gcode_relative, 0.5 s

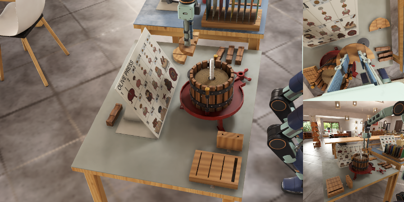R 578 144 270, 0 -1 -100, -1 -100 1, 36. Base. Camera 270 1527 1274, 25 -68 -69, -96 -26 -9

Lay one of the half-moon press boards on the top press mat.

G91 G1 X-51.5 Y119.7 Z13.5 A0.0 B0.0 C0.0 S0.0
